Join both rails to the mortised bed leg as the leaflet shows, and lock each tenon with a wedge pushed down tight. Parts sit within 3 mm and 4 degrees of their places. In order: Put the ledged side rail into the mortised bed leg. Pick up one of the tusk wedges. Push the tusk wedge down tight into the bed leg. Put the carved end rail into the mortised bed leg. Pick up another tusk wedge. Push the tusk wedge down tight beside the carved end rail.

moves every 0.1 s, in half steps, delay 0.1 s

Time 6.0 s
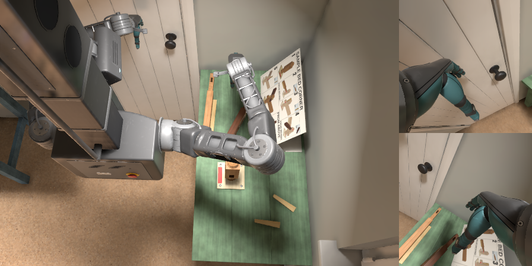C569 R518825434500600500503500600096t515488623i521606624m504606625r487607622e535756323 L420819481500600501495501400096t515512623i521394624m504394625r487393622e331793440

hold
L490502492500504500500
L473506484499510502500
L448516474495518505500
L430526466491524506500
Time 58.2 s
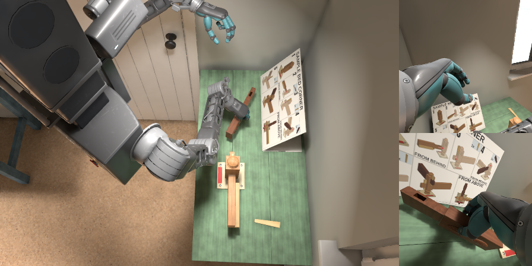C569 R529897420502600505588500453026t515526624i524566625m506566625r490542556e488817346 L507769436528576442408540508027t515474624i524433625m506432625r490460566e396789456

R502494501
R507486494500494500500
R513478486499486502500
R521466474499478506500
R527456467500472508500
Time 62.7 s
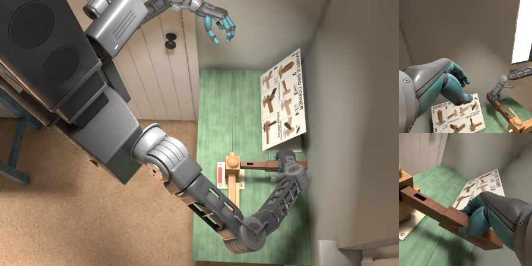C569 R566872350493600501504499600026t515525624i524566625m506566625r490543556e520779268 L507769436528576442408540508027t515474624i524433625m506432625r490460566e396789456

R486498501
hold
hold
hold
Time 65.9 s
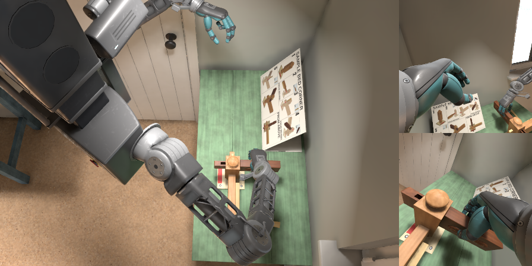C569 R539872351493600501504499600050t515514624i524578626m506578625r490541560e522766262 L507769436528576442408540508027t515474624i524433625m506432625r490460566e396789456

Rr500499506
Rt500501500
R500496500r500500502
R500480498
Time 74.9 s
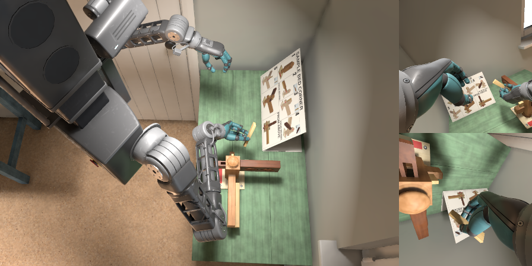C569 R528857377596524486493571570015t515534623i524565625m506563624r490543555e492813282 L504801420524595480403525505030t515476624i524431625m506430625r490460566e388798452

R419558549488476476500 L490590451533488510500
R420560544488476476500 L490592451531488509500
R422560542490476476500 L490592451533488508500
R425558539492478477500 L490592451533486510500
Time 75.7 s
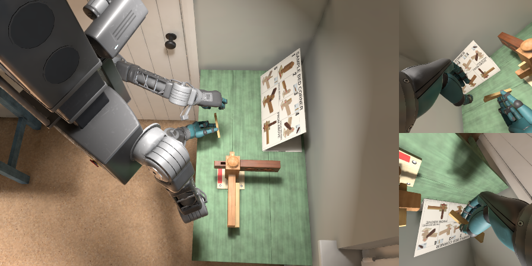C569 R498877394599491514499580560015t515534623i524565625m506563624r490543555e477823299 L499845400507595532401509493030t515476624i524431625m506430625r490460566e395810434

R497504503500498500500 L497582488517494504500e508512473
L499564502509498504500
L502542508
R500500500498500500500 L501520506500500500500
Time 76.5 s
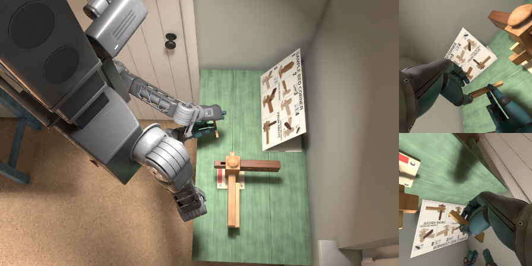C569 R498878395599491514498580560015t515534623i524565625m506563624r490543555e477823299 L499858401505593537401509491029t515475624i524432625m506431625r490460566e395813429

L497534513499494494500t500498500i500502500m500503500r500501500
L499534513499496496500t500496499i500502500m500502499r500500499
L501530512t500497500i500504500m500504500r500500501
L500524510i500504500m500504500
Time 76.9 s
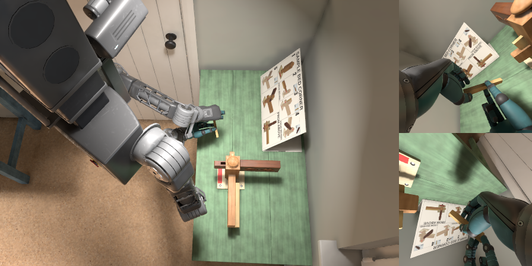C569 R498878395599491514498580560015t515534623i524565625m506563624r490543555e477823299 L499865404506593537401512488021t515470624i524435625m506435625r490460566e392814428

L501514506t500498500i500504500m500504500
Lt500497500i500504500m500505500
Li500504500m500504500r500500499
Lt499497500i500504500m500504500
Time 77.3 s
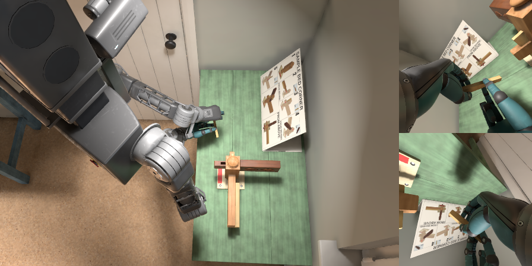C569 R498878395599491514498580560015t515534623i524565625m506563624r490543555e477823299 L499867405506593537401512488013t516468624i524440625m506441625r490460567e392814428

Lt499497500i500504500m500505500
Lt500497500i500505500
Lt500501500i500505500m500501500
Lt500498500i500501500m500501500
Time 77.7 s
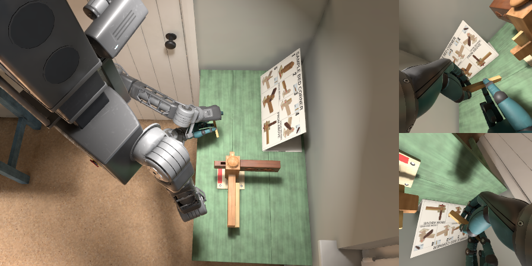C569 R498878395599491514498580560015t515534623i524565625m506563624r490543555e477823299 L499867405506593537401512488008t515467624i524444626m506444626r490460566e392814428

Rt500510497i499496499m500494498 Lt501491497i499503498m500504498r500500499
Rt500503499i500499499m500498499 Lt502484495i498505497m499507497r500500497
Rt500499500i500501500m500501500 Lt502483494i498507497m499508496
Rt500497500i500503500m500503500 Li499508497r500500497
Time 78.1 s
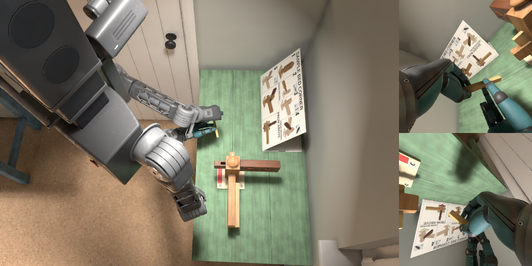C569 R498878395599491514498580560017t515532624i524565625m506564625r490543555e477823299 L499867405506593537401512488005t515465624i523444625m506445625r490460563e392814428

Rt500496500i500505500m500505500 Li499508497m500508496r500500497
Rt500490500i500507500m500508500r500498504 Lt501485495
Ri500504500r500497506 Lr500500497
Rt500494501m500503501r500498508
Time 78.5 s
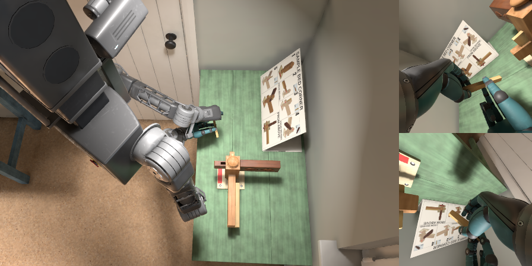C569 R498878395599491514498580560033t515524624i524572625m506571625r490541559e477823299 L499867405506593537401512488005t515465624i524444625m507445625r490460560e392814428

R498500499 Lr500499497
R481502498r500500504
R462504495 L500498500
R437508487502500501500 L501492498501504496500r500499499
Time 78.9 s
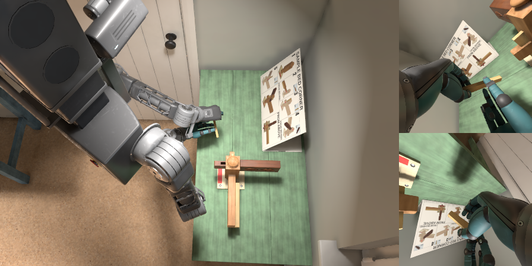C569 R493878394599491514498580560036t515522625i524572625m506572625r490540565e475823299 L499866405507593537401512488005t515465624i524444625m507445625r490459557e392814428

R426516477506500501500r500500501 L505484495504510491500
R434532456513498503500 L506474492507518488500e494490524
R448546439520496507500 L510468491511524485500r500499499
R462552435522494507500 L510464489512528481500
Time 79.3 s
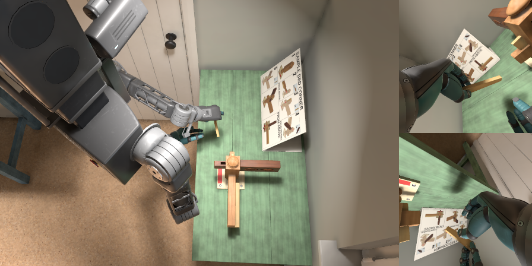C569 R480884385599493515495574567036t515522625i524572625m506572625r490540566e470823295 L501861404519589541402521501005t515465624i524444625m507445625r490458556e391813432

R467548442520494507500 L504464485512528481500
R474536459514496507500 L500468482512528481500
R481524474507496504500 L496470476510530481500
R491512488 L489472472510530481500
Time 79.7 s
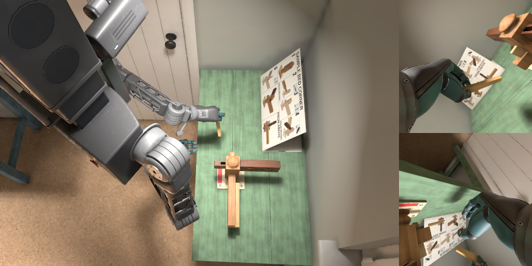C569 R474893375598496518489566575036t515522625i524572625m506572625r490540566e469822292 L502853399543580541410534527005t515465624i524444625m507445625r490457556e386811438

L487474470510530481500
L484478467510530481500e479490522
L481480464512530481500e478492518
R500500500 L478484462511528479500e475498508
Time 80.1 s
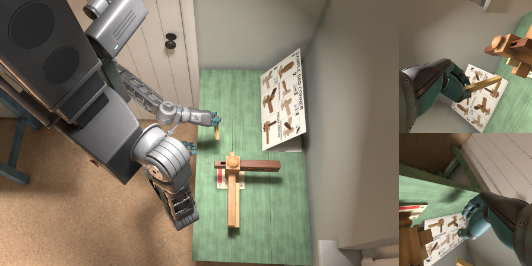C569 R474893375598496518489566575036t515522625i524572625m506572625r490540566e469822292 L499848392560571537422542547005t515465624i524444625m507445625r490457556e381809442

L480486462511528479500
L485488463513528478500
L490490465514526480500
L494490466516526482500
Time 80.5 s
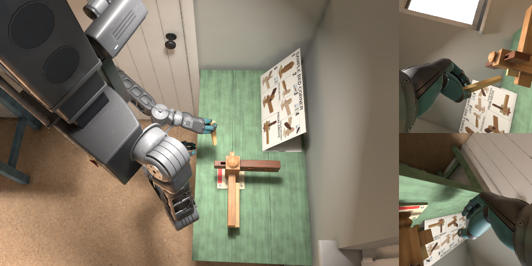C569 R474893375598496518489566574036t515522625i524572625m506572625r490540566e469822292 L496845383577557529441547565005t515465624i524444625m507445625r490457556e376810442

L501488469518526481500
L506488472519526483500
L507488471517528486500
L509486471518530487500e519490510
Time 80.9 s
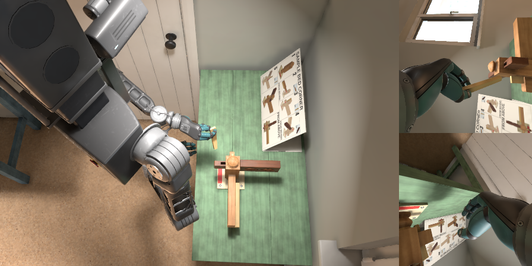C569 R474893375598496518489566574036t515522625i524572625m506572625r490540566e469822292 L498841376588543519462543582005t515465624i524444625m507445625r490457556e377810442

L509484469516532490500
L506482468515532492500
L505484468515532494500e506506492
L504484466516532496500e486532460
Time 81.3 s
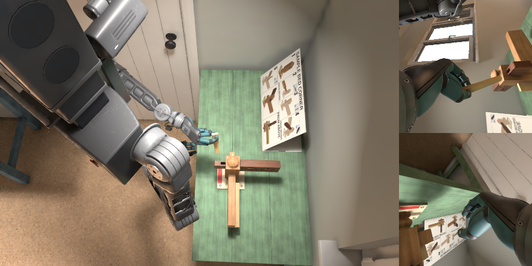C569 R474893375598496518489566574036t515522625i524572625m506572625r490540566e469822292 L499838369593535502485534593005t515465624i524444625m507445625r490457556e380809442

L506488468516532496500
L517510467509526496500
R500500502502500500500 L532530470505516497500
L527540475502508500500
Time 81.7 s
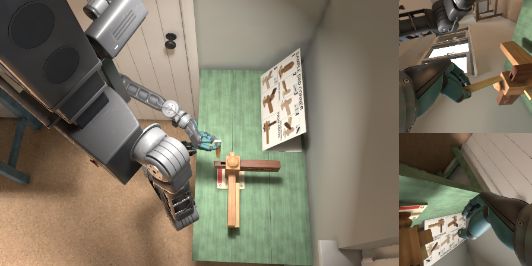C569 R474893375598496518489565575036t515522625i524572625m506572625r490540566e469822292 L503840361593534487504526597005t515465624i524444625m507445625r490457556e381817430

L515534486
L505520495
hold
hold
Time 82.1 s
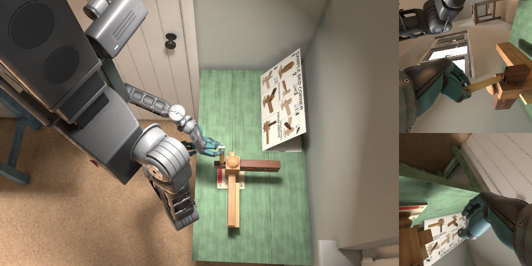C569 R474893375598495518489565575036t515522625i524572625m506572625r490540566e469822292 L505844359593534486505526597005t515465624i524444625m507445625r490457556e382819425

hold
L502508500500502498500
L504512499497504497500
L504512499
L502510500500500498500
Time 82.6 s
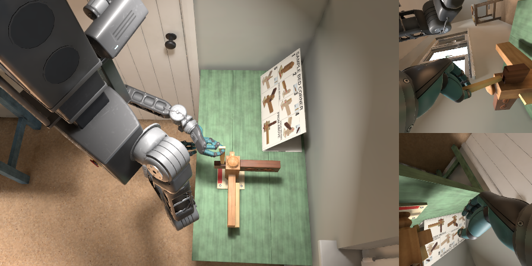C569 R474893375598495518489565575036t515522625i524572625m506572625r490540566e469822292 L506846359593532484507527596005t515465624i524444625m507445625r490457556e382820421

hold
L498502500
L501502504
L499504506
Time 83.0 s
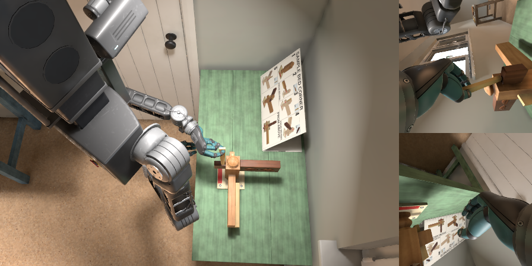C569 R474893375598495518489565575036t515522625i524572625m506572625r490540566e469822292 L506847359594532484507527596005t515465624i524444625m507445625r490457556e381821420

L500502508
L500502508
L501502506
L500504502
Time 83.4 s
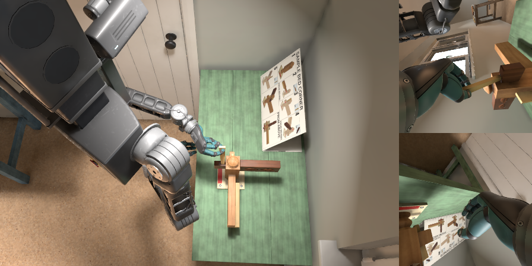C569 R474893375598495518489565575036t515522625i524572625m506572625r490540566e469822292 L506848361594532485507527596005t515465624i524444625m507445625r490457556e381821420

L499504494504500501500
L499502488510500500500
L500498482520500499500
L500498475525500500500e539470548
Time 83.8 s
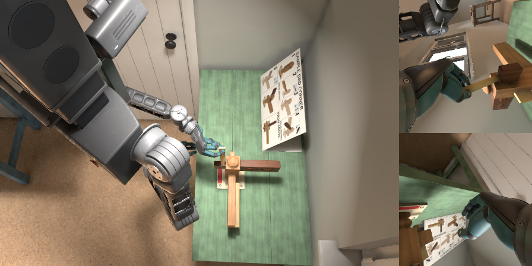C569 R474893375598495518489565575036t515522625i524572625m506572625r490540566e469822292 L506848359594533486507522597005t515465624i524444625m507445625r490457556e383819424

L499500478524500498500e539472540
L496500476522502499500e524486515
L497504478520502499500e508504490
L500506482516500500500e495514472
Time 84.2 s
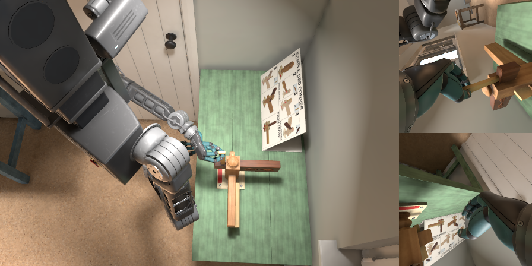C569 R474893375598495518489565575036t515522625i524572625m506572625r490540566e469822292 L506848354594534492507503600005t515465624i524444625m507445625r490457556e389816428

L500506490510500500500
hold
Li499506498
hold
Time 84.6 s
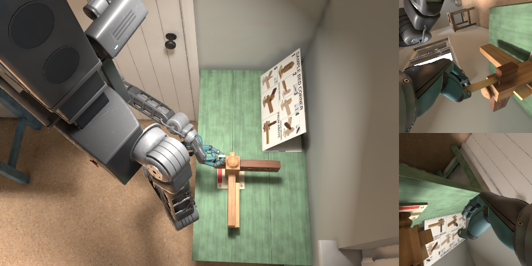C569 R474893375598495518489565575036t515522625i524572625m506572625r490540566e469822292 L506849352594534494507497600005t515465624i524444625m507445625r490457556e388817425

Lt501482494i498507498m499509496
L502512500498496500500t502474488i497512495m498513493
L502528500497494503500t502472487i497514494m498514492
L501544498t503471487i497515494m499515492
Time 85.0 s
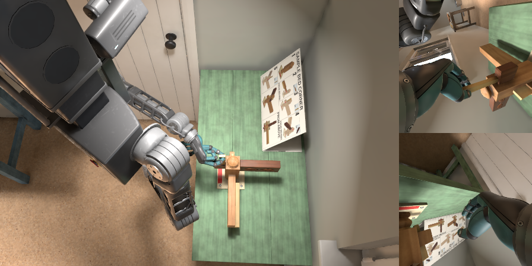C569 R474893375598495518489565575036t515522625i524572625m506572625r490540566e469822292 L506851353594534495506498600004t515464624i523444625m505445625r490457556e388818424

L503552497498498500500e532484515
L504548499e548472527
L502542500e567454539
L502532501e564454534
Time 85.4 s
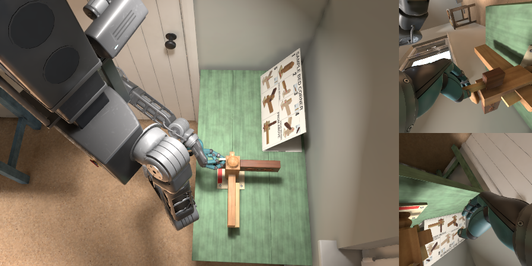C569 R474893375598495518489565575036t515522625i524572625m506572625r490540566e469822292 L506861352594535496504500600004t515464624i523445625m509445625r490457556e398811430

L503520503e541470517
L500510500500500502500e518486506
Le506496501
hold
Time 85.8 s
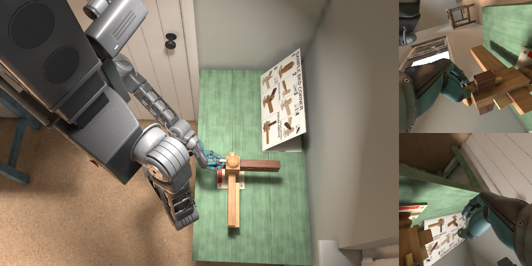C569 R474893375598495518489565575036t515522625i524572625m506572625r490540566e469822292 L507865352593535496504500600004t515464624i523445625m509445625r490457556e403807432

R500500500
Lt503475489i498511495m496514493
Lt501489496i499505498m498506497
Lt500501500i500499500m501499500
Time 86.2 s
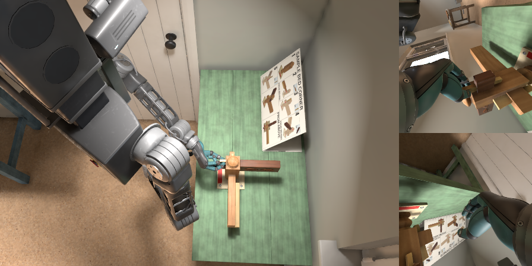C569 R474893375598496518489565575036t515522625i524572625m506572625r490540566e469822292 L507865352593536496504499600005t514465624i523445625m506445625r490457556e403807432

Lt501503500i500497500m503498500
L500500502t500504500i500495500m501495500
Lt500510500i500489500m501487500r500501504
L500500500t500507500m499489500r500501505
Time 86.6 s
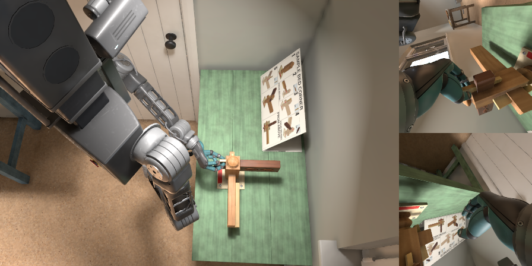C569 R474893375598495518489565575036t515522625i524572625m506572625r490540566e469822292 L507865352593536496504499600017t514470624i523439625m509438625r490457557e403807432

Lt501504500i501494500m498494500r500501505
L498500499t501500500r500501505
L484494500m499501500r500501505
L463484501t500504500i500496500m500497500r500501504
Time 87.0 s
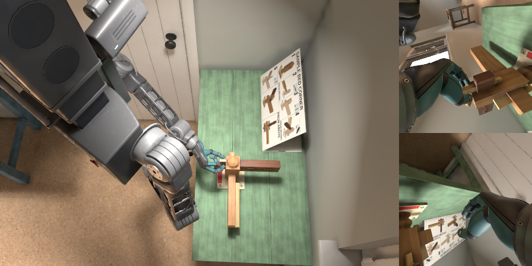C569 R474893375598495518489565575036t515522625i524572625m506572625r490540566e469822292 L506864352593535496504499600027t515474624i524433625m507432625r490459564e400809432

L436474501t500515500i500485500m500486500e370564466
L418464503m500486500e367546471
L420452509
L423448506t500503500
